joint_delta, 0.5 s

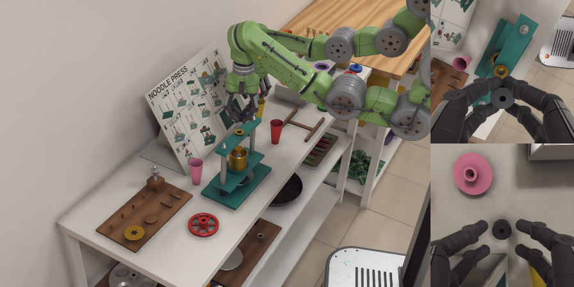R joints 17 25 30 35 34 -108 -142, 591 -353 49, 0 0 -100, -94 34 0, 34, tips 18 -25 147, 18 25 147, -18 25 147, -18 -25 147. L joints -11 14 68 37 104 165 120, 573 107 275, 0 0 -100, -100 -9 0, 0, tips 19 7 146, 18 -8 147, -18 -11 146, -18 11 146. Torso joints 780. Base. Camera 390 1429 1216, 15 -77 -62, -98 -20 1

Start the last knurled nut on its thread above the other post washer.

R498526449483471561473501t500500500i500500499m500500500r500500499 L500501499500500500500500t499491496i500517492m500516493r500484493 B500500500
